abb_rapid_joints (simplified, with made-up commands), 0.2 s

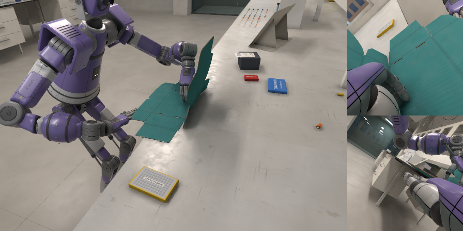R joints -5 50 1 121 110 -49 -83, 291 -156 801, 15 48 -87, 26 83 50, 31, tips 55 104 74, 27 145 95, 4 153 102, -18 145 97. L joints 75 28 -42 101 69 -81 -31, 513 41 918, 10 1 -99, -18 98 -1, 40, tips 15 -19 125, 21 -74 125, 4 -74 125, -12 -75 122. Torso joints 412. Base. Camera 836 -922 1479, -31 77 -55, 93 36 -2
T_ROB_R: MoveAbsJ [-4.9,50.3,0.6,120.9,109.9,-48.7,-83.2], v10, fine, tool0;
T_ROB_R: g_MoveTo 30.6;
T_ROB_R: Set_thumb [55.1,103.7,74.3];
T_ROB_R: Set_index [27.1,145.3,95.0];
T_ROB_R: Set_middle [4.2,153.3,101.5];
T_ROB_R: Set_ring [-17.9,144.9,97.2];
T_ROB_L: MoveAbsJ [75.4,28.5,-41.7,100.5,69.5,-81.1,-31.4], v10, fine, tool0;
T_ROB_L: g_MoveTo 39.5;
T_ROB_L: Set_thumb [14.7,-19.4,124.7];
T_ROB_L: Set_index [20.9,-73.5,125.4];
T_ROB_L: Set_middle [3.6,-74.3,125.0];
T_ROB_L: Set_ring [-12.4,-74.6,121.6];
Set_torso [412.2];
Set_base [0.0,0.0,0.0];

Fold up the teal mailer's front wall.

T_ROB_R: MoveAbsJ [-4.6,50.5,0.4,121.4,109.6,-48.3,-82.3], v10, fine, tool0;
T_ROB_R: g_MoveTo 30.5;
T_ROB_R: Set_thumb [55.2,103.7,74.3];
T_ROB_R: Set_index [27.1,145.5,95.0];
T_ROB_R: Set_ring [-17.9,145.0,97.2];
T_ROB_L: MoveAbsJ [74.2,28.6,-42.0,99.7,69.3,-80.0,-32.8], v40, fine, tool0;
T_ROB_L: g_MoveTo 40.4;
T_ROB_L: Set_thumb [15.6,-20.0,125.2];
T_ROB_L: Set_index [21.9,-76.5,125.4];
T_ROB_L: Set_middle [3.4,-74.0,125.2];
T_ROB_L: Set_ring [-12.4,-75.1,121.7];
